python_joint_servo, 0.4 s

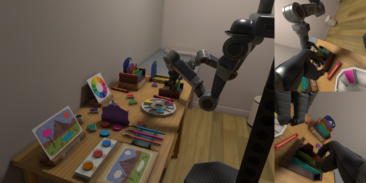R joints 34 27 -81 112 -12 -85 37, 464 -66 121, 21 -18 -96, 97 19 17, 18, tips 15 31 125, 24 63 125, 6 64 125, -10 40 66, -21 39 59. L joints -1 18 7 108 45 -108 -87, 431 101 154, 36 -11 -93, 13 99 -7, 13, tips 15 -33 125, 24 -60 125, 6 -61 126, -10 -40 66, -21 -39 59. Torso joints 619. Base. Camera -83 1232 621, 51 -76 -41, -82 -58 4
right.servo_j([0.589, 0.464, -1.412, 1.947, -0.208, -1.489, 0.643])
right.gripper.move(0.018)
right.move_thumb(0.015, 0.031, 0.125)
right.move_index(0.024, 0.063, 0.125)
right.move_middle(0.006, 0.064, 0.125)
right.move_ring(-0.010, 0.040, 0.066)
right.move_little(-0.021, 0.039, 0.059)
left.servo_j([-0.023, 0.321, 0.127, 1.892, 0.793, -1.893, -1.525])
left.gripper.move(0.013)
left.move_thumb(0.015, -0.033, 0.125)
left.move_index(0.024, -0.060, 0.125)
left.move_middle(0.006, -0.061, 0.126)
left.move_ring(-0.010, -0.040, 0.066)
left.move_little(-0.021, -0.039, 0.059)
torso.move(0.619)
base.move(0.000, 0.000, 0.000)

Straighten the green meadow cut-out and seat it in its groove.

right.servo_j([0.584, 0.462, -1.416, 1.941, -0.221, -1.493, 0.646])
right.move_thumb(0.015, 0.030, 0.125)
right.move_little(-0.021, 0.039, 0.060)
left.gripper.move(0.014)
left.move_middle(0.006, -0.062, 0.126)
